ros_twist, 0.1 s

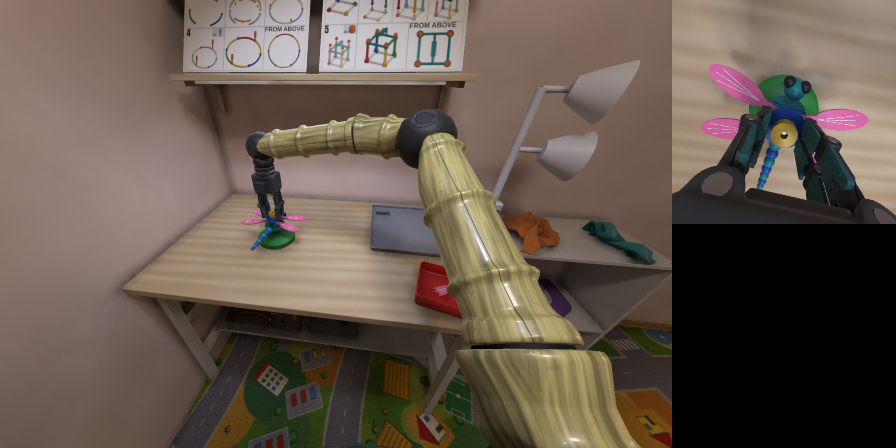R 880 -40 122, -1 0 -100, -53 -85 1, 41. Base. Head -19 33. Camera 135 -29 532, 79 -27 -55, -32 -95 0

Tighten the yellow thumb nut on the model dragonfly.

twist: {linear: {x: 0.000, y: 0.000, z: 0.000}, angular: {x: 0.00, y: 0.00, z: 0.00}}
gripper: {position: 0.001}
cmd_vel: {linear: {x: 0.000, y: 0.000}, angular: {z: 0.00}}
head: {pan: 0.00, tilt: 0.00}
